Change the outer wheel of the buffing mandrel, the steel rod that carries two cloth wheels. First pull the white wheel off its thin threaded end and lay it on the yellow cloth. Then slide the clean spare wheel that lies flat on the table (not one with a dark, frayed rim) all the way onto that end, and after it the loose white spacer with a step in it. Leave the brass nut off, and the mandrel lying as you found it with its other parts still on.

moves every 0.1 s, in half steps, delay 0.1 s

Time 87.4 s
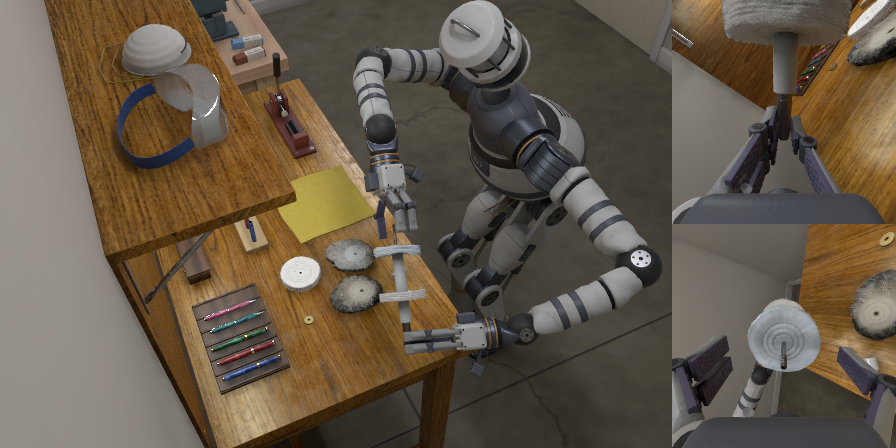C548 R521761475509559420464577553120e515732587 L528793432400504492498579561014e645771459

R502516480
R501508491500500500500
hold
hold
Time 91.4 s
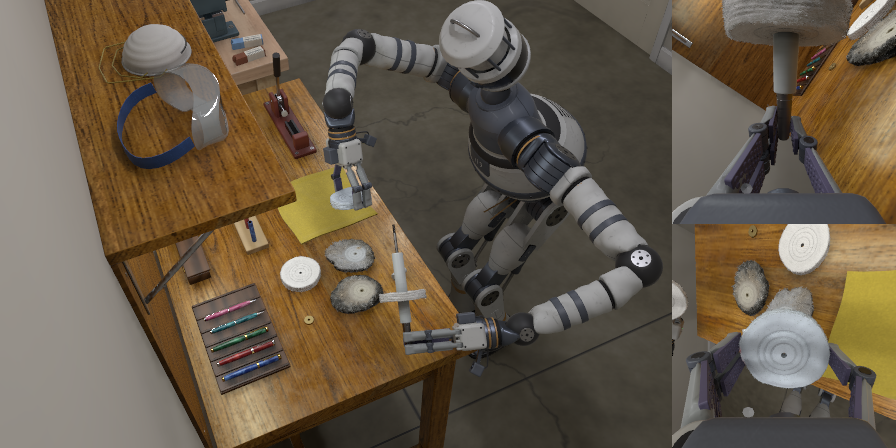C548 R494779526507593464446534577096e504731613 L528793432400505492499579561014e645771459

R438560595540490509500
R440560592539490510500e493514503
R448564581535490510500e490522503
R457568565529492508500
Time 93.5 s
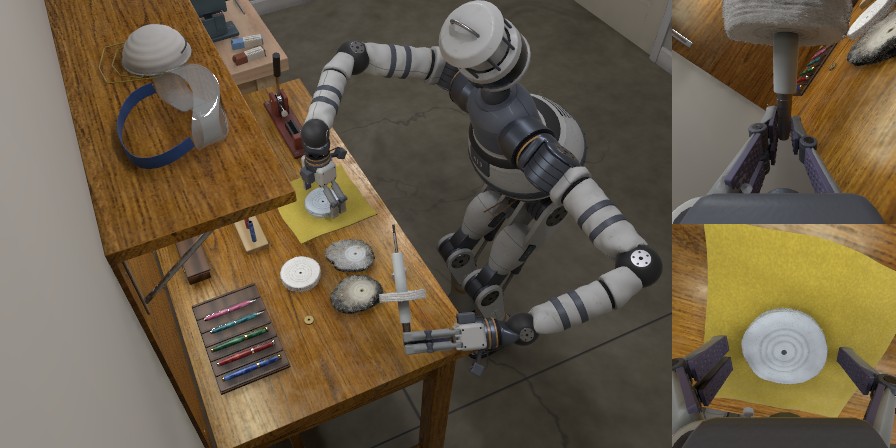C548 R477802550499600499436500577120e502738613 L528793432400504492499579561014e645770459

R482452421482492515500
R476482395475490519500
R472502380472488522500
R472504377470488525500
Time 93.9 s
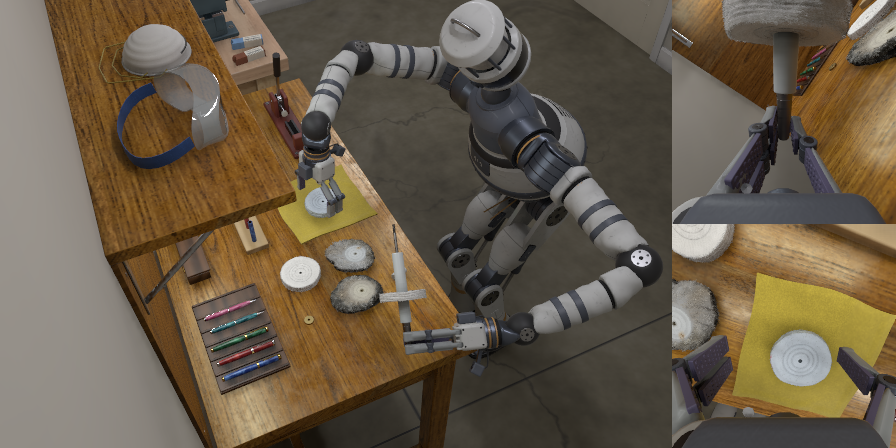C548 R474796535491599487432503573120e504737603 L528793432400505492499579561014e645770459

R473506376470488525500e514532442
R472506377467490526500
R472506380468490524500
R473502386470490525500
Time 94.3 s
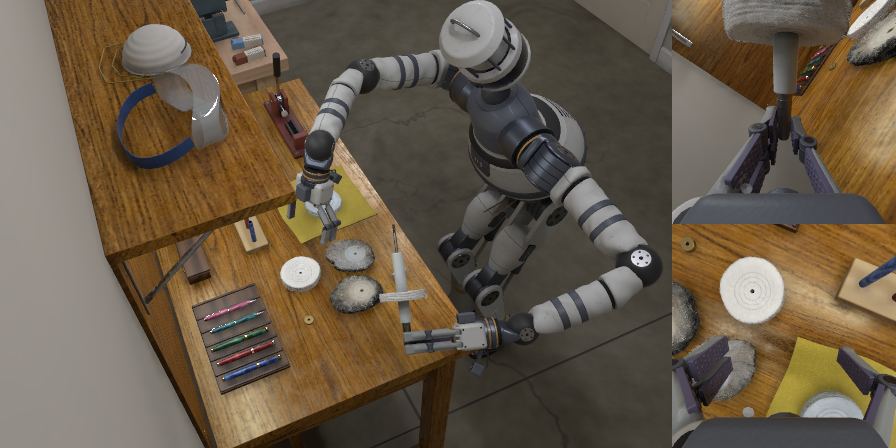C548 R469798511478592468426506567120e508744591 L528793432400505492499579561014e645771459

R480502407475490522500
R484502435481494516500
R490502466
hold
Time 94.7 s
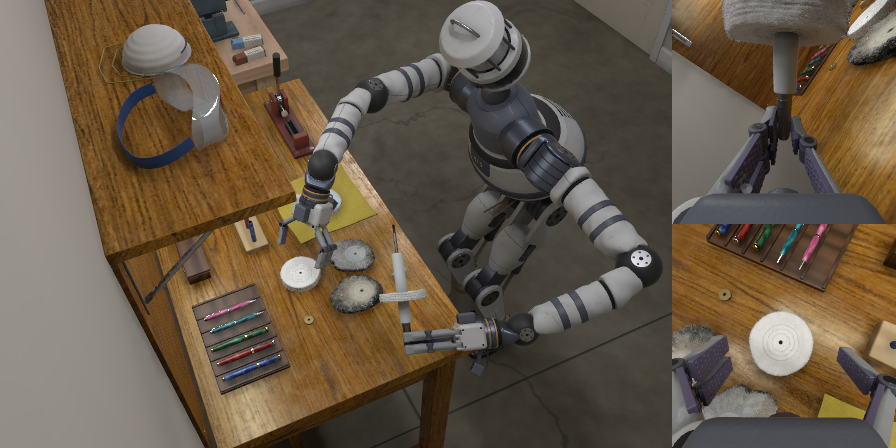C548 R465798495470584454422506562120e512749582 L528793432400505492499579561014e645770459

R498500496
hold
hold
hold
R496510495
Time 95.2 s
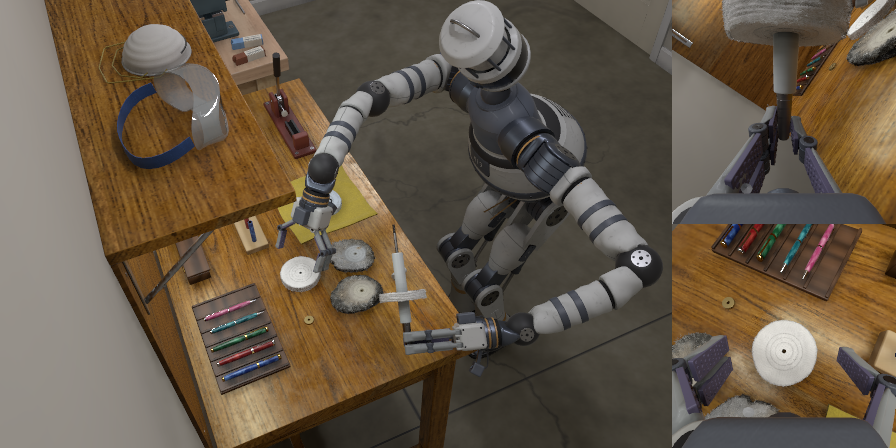C548 R465798494469583453422506562120e512749582 L528793432400504492499579561014e645770459

R494522488
R495538487
R495542489
R497538493
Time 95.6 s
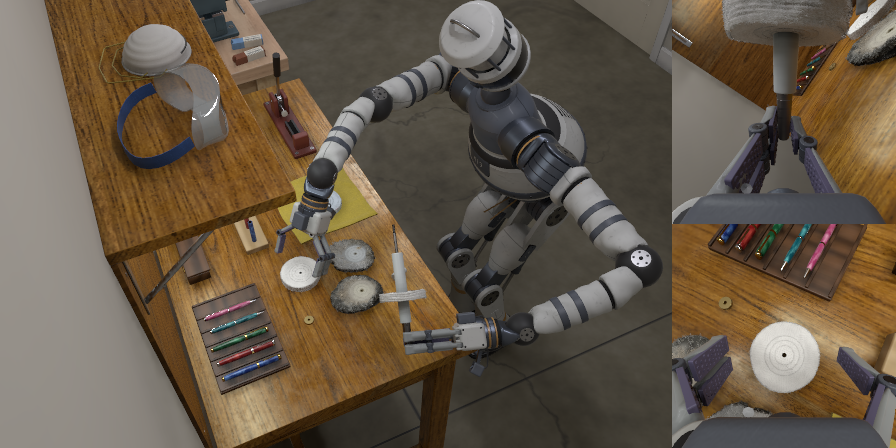C548 R464803492470583453422506562120e515754578 L528793432400505492499579561014e645770459

R500530497
R500518500
hold
hold
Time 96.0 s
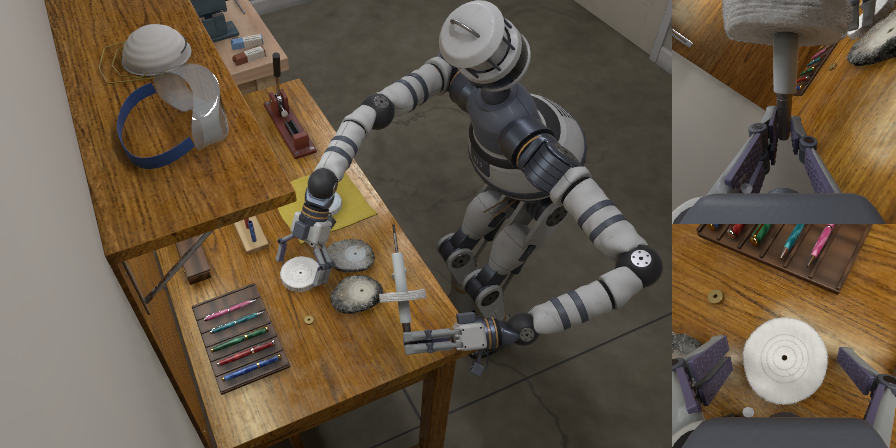C548 R464808492469583453422506562120e515756577 L528793432400504492499579561014e645770459

R500498500500500500474
hold
hold
hold
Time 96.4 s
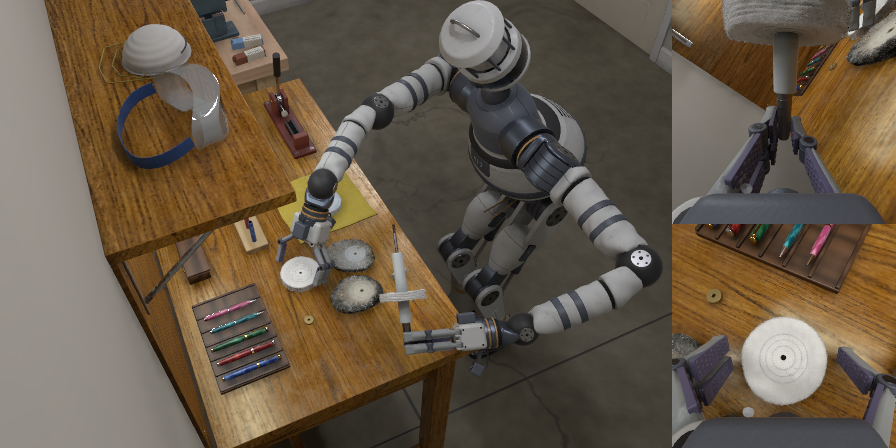C548 R464808492469583453422506562105e515756577 L528793432400504492499579561014e645770459

hold
hold
hold
hold
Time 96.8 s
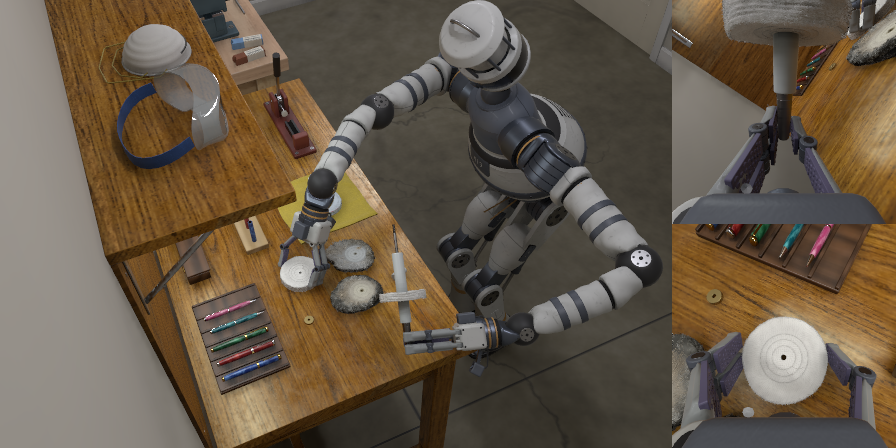C548 R464808492469583453422506562096e515756577 L528793432400504492499579561014e645770459

R501484498
R501464498
R507432497497500500500
R516412499496502499500
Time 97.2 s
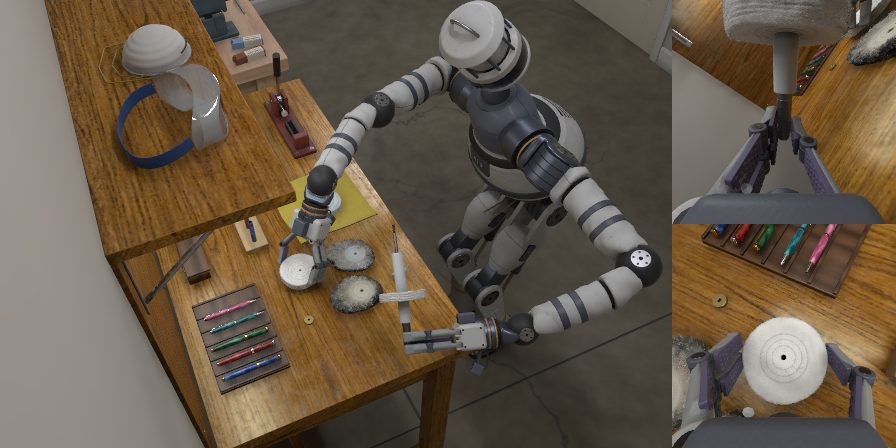C548 R465799491469582452422507562096e515753578 L528793432400504492499579561014e645770459

R537404497488506496500e481440541
R556410493482508495500e479434554
R570412491477510494500e482432556
R575414491476510493500
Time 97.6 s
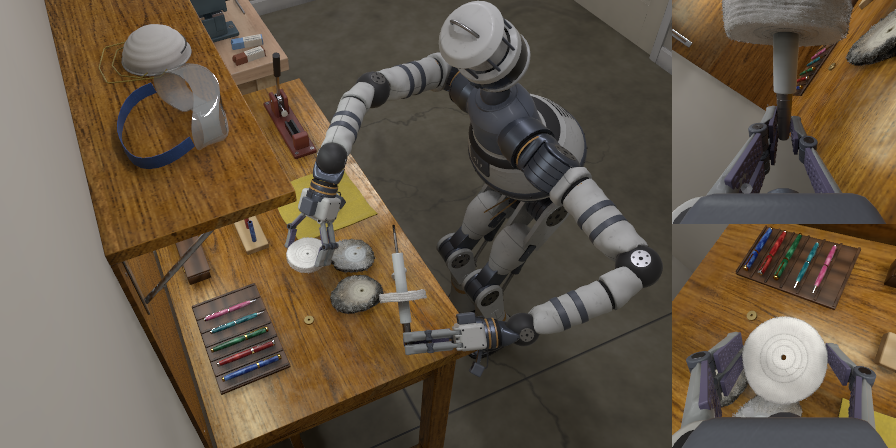C548 R475782490468577445426516566096e512740586 L528793432400504492499579561014e645771459

R577416491474510492500
R576418490474510492500
R579416489474510492500
R579416489474510492500
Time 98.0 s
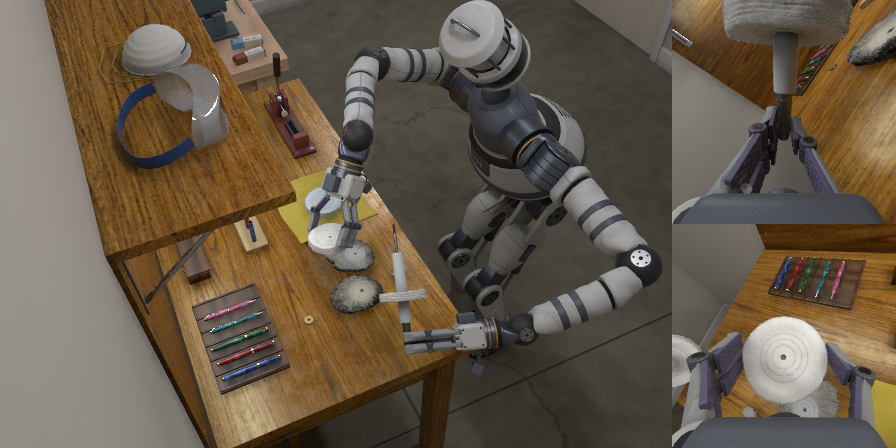C548 R488768489467569436431529567096e514727593 L528793432400504493499579561014e645770459

R577416491474510492500e524448522
R576416490474510492500e527452517
R574420489476510493500e532456510
R569426490477510494500e534458507
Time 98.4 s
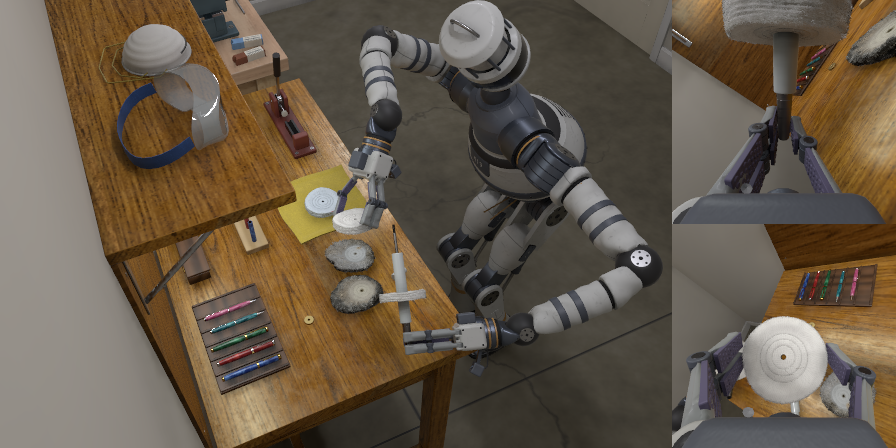C548 R505750486465558426439546565096e520717596 L528793432400504492499579561014e645771459

R555442492482508495500
R538460495488504496500
R520480497
hold
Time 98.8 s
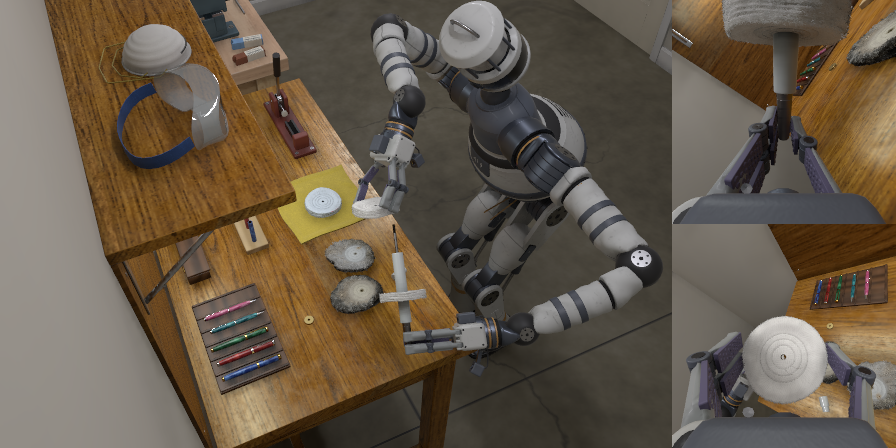C548 R511743486464553424442551563096e524712597 L528793432400504492499579561014e645771459

R500498500
hold
hold
R510508500498500499500
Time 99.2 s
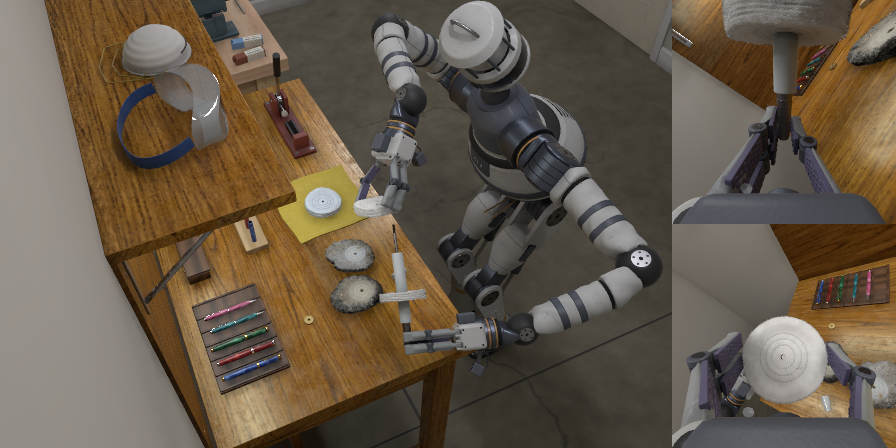C548 R511743486464553423442552563096e524712597 L528793432400504492499579561014e645771459

R520518499497500498500
R531532497497498498500e494506498
R537538497495498497500e487516491
R531534495e488516489
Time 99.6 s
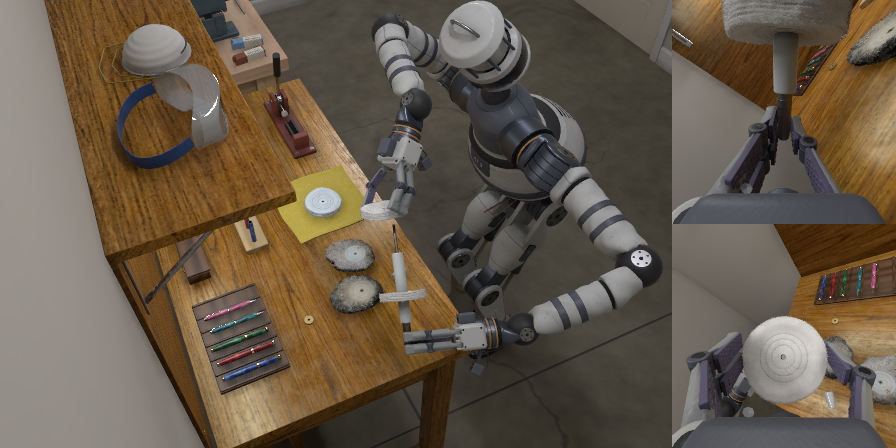C548 R516748485465552422442554562096e523713596 L528793432400504492499579561014e645770459

R523526492
R511516491
R505512493
R501508496
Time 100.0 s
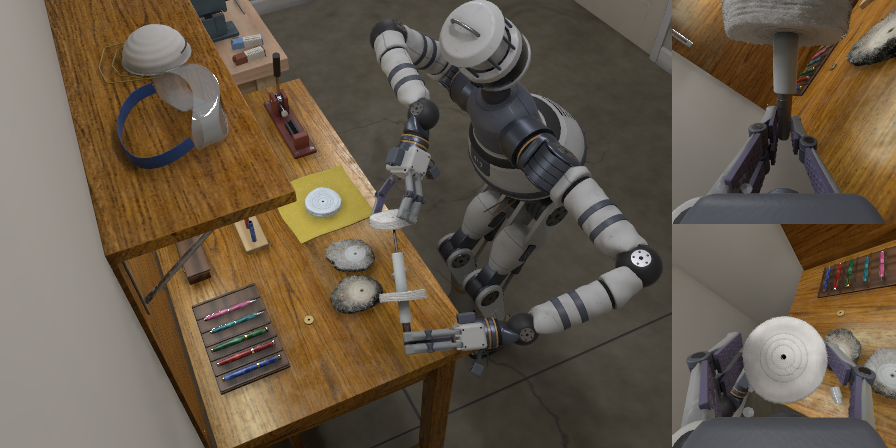C548 R519752484466552422443555561096e523714594 L528793432400504492499579561014e645770459

R500508497498500499500
R500506497
R500506497
R500504500
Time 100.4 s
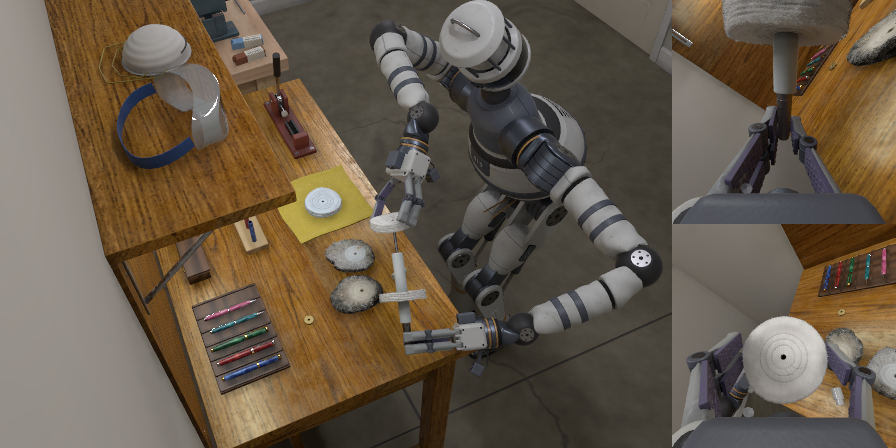C548 R519753483466551421443555561096e523715594 L528793432400505492499579561014e645770459

R502504501
R500504503497500500500
R499504504490500500500
R499506504481502499500
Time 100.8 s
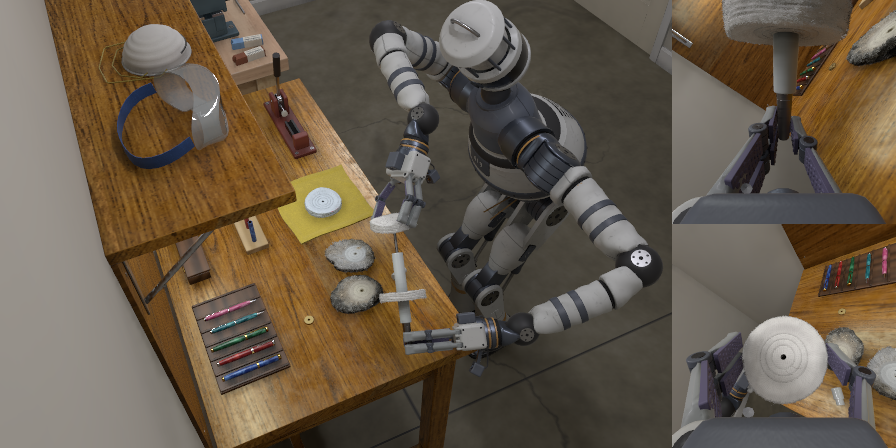C548 R519754483466549420443557559096e522715594 L528793432400505492499579561014e645770459

R499506504472502498500
R500506503465500497500
R499506502465500497500
R500504500465500497500
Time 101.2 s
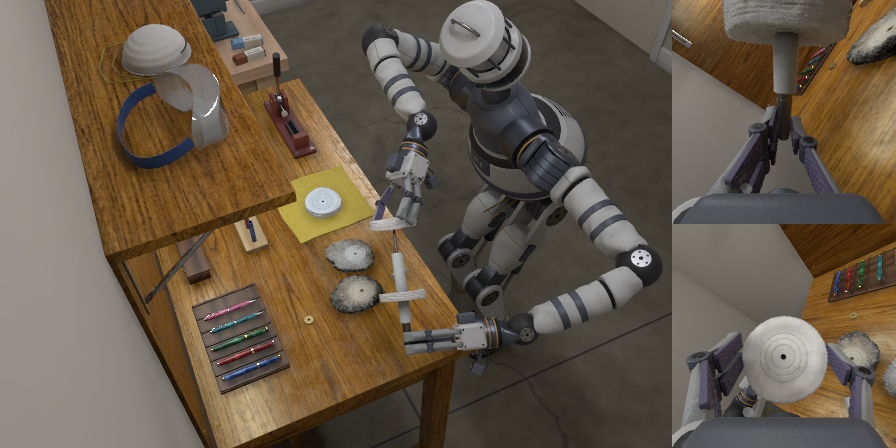C548 R519755484466532412444569547096e516721597 L528793432400505492499580560014e645770459

R501502498470502498500 L500498500505500503500
R502502497480502498500
R501502496
R500500497497500500500
